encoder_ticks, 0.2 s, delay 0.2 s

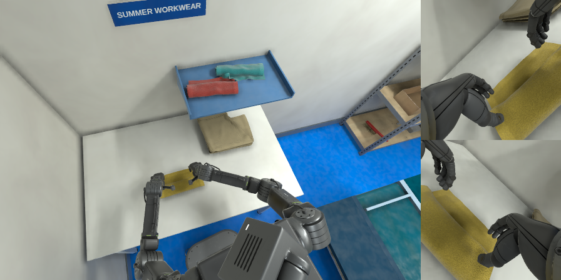R joints 32 14 -58 80 12 -63 56, 520 -12 59, -11 10 -99, 99 5 -10, 43, tips 13 11 105, 18 67 105, 3 67 105, -11 67 102, -23 69 92. L joints 19 20 -28 83 22 -61 13, 537 157 59, -12 -3 -99, -97 22 11, 42, tips 13 -12 105, 18 -67 105, 3 -67 105, -10 -67 102, -23 -68 92. Torso joints 870. Base. Camera 151 126 1214, 40 -24 -88, -42 -91 6
2410,2210,1383,2960,2190,1327,2683,43,13,11,105,18,67,105,3,67,105,-11,67,102,-23,69,92,2267,2273,1726,2996,2301,1354,2196,42,13,-12,105,18,-67,105,3,-67,105,-10,-67,102,-23,-68,92,870,0,0,2048

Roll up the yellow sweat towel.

2353,2240,1372,3069,2131,1286,2726,43,13,11,105,18,66,105,3,67,105,-10,67,102,-23,69,92,2180,2316,1742,3114,2286,1352,2224,42,12,-12,105,18,-67,105,3,-66,106,-10,-67,102,-23,-69,92,870,0,0,2048
